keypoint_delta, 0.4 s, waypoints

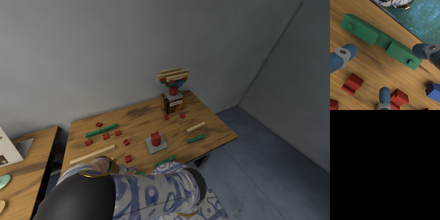R -221 718 177, 14 99 8, -86 16 -48, 82, tips 0 -49 147, 43 24 147, -43 24 146. Base. Head -24 45. Camera 802, 0 70 71, 100 0 0

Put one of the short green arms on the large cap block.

R493515490503499502495499496t500501500i501500500m499500500 B500500500
